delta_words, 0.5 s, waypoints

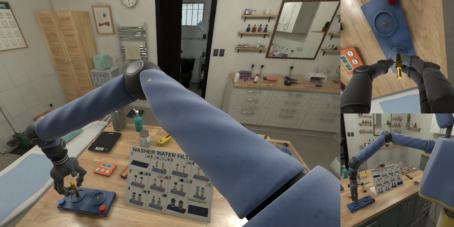R -470 696 469, 0 100 0, -56 0 -83, 17, tips 0 -21 177, 15 19 178, -15 19 178. Base. Camera 801, 0 51 86, 100 0 0

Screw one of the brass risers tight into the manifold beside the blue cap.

R left 5 up 1 away 1 ccw 60 close 1t500500500i500501500m500501500 B500500500
